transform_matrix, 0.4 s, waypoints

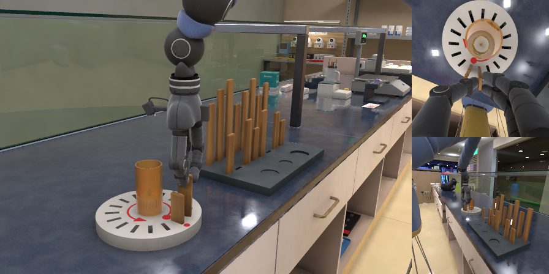R 614 235 123, 1 -4 -100, 28 -96 4, 3, tips 0 -14 176, 15 12 178, -15 12 178. Base. Camera 222 863 423, 46 -84 -28, -87 -49 2
matrix: 0.960 0.281 0.014 0.614 0.281 -0.959 -0.035 0.235 0.003 0.038 -0.999 0.123; gripper: 0.003; thumb: 0.000 -0.014 0.176; index: 0.015 0.012 0.178; middle: -0.015 0.012 0.178
base: 0.000 0.000 0.000

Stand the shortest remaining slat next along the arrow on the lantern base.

matrix: 0.962 0.272 0.015 0.615 0.273 -0.961 -0.036 0.235 0.005 0.039 -0.999 0.113; gripper: 0.000; thumb: 0.000 -0.004 0.172; index: 0.015 0.003 0.175; middle: -0.015 0.004 0.174
